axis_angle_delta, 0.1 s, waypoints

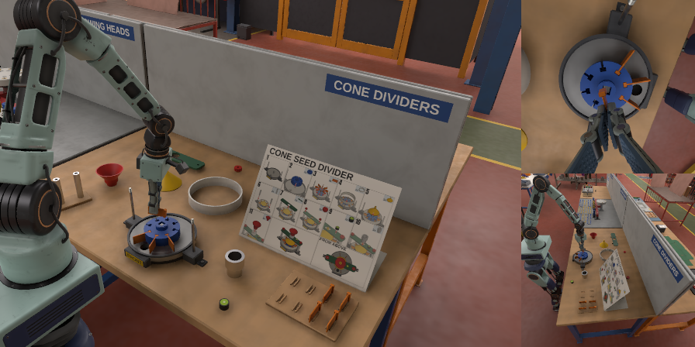R 406 66 980, -5 11 -99, -89 -46 -1, 2. Base. Camera -275 -724 1714, 72 46 -52, 56 -83 5

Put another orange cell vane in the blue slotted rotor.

position: -1.7 3.7 -1.1; rotation: 0.16 0.22 -0.96 5.2; gripper: 0.0
base: 0.0 0.0 0.0
